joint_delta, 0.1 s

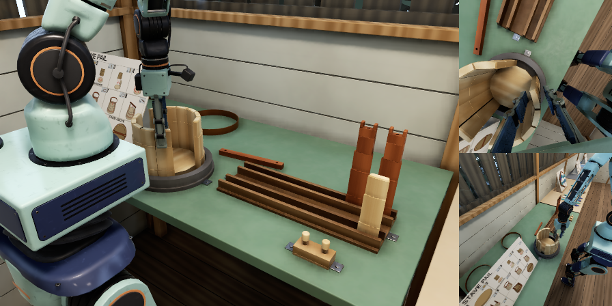R joints 30 30 55 139 -49 33 -65, 326 105 150, 0 0 -100, -77 -64 0, 42. Torso joints 435. Base. Camera -274 -572 545, 71 54 -45, 60 -80 -1

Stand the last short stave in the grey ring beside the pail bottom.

R529494533501512515490500 B500500500
